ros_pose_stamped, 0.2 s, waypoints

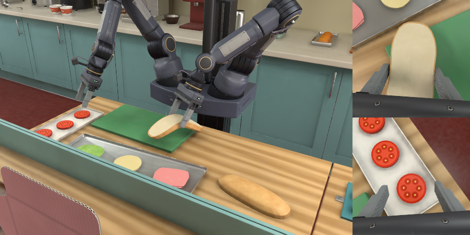R 500 -318 72, 42 -24 -87, -48 -87 0, 77. L 474 124 90, 43 -25 -87, -51 -86 -1, 72. Base. Camera 1385 649 642, -77 -45 -46, -50 86 1
right_pose: {position: {x: 0.4997, y: -0.3181, z: 0.0718}, orientation: {x: 0.937, y: -0.242, z: 0.243, w: 0.064}}
right_gripper: {position: 0.0770}
left_pose: {position: {x: 0.4739, y: 0.1241, z: 0.0900}, orientation: {x: 0.932, y: -0.258, z: 0.247, w: 0.065}}
left_gripper: {position: 0.0720}
base: {forward: 0.0000, left: 0.0000, turn_left: 0.000}

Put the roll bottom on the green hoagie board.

right_pose: {position: {x: 0.4996, y: -0.3178, z: 0.0718}, orientation: {x: 0.937, y: -0.241, z: 0.245, w: 0.063}}
left_pose: {position: {x: 0.4675, y: 0.0765, z: 0.0889}, orientation: {x: 0.883, y: -0.393, z: 0.236, w: 0.104}}
left_gripper: {position: 0.0718}
base: {forward: -0.0003, left: 0.0003, turn_left: 0.000}
